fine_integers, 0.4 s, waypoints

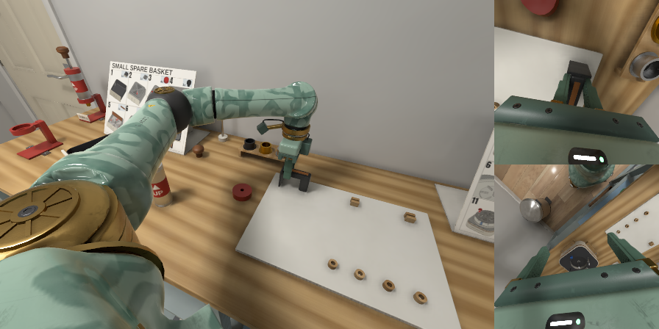R 347 -222 349, 0 0 -100, 0 100 0, 110. L 534 364 63, 0 0 -100, 89 46 0, 25. Base. Head 52 37. Camera 143 68 450, 49 62 -61, 78 -62 0
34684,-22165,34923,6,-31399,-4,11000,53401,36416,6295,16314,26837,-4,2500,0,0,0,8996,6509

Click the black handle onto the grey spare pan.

34657,-22159,34935,4,-31408,-7,11000,53158,36526,8147,16084,26984,-7,29,-4,7,2,8992,6509
